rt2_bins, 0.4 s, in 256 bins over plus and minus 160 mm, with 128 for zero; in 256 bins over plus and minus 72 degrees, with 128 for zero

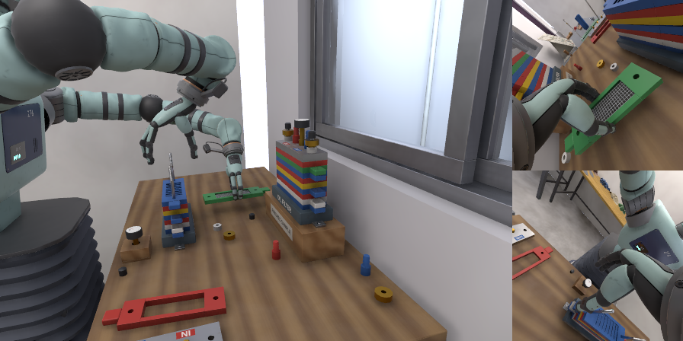R 433 -181 1042, 1 1 -100, -100 -1 -1, 71, tips 13 -2 104, 20 81 105, 6 81 105. L 595 69 854, 0 0 -100, -2 100 0, 52, tips 13 -9 105, 20 -73 105, 5 -73 105. Base. Camera 450 -800 1180, 23 93 -28, 97 -25 -5

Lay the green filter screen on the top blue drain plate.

0 128 128 128 128 128 128 32 128 128 128 128 128 128 128 128 128 109 119 205 128 128 106 133 127 144 133 129 120 129 128 120 131 128 128 128
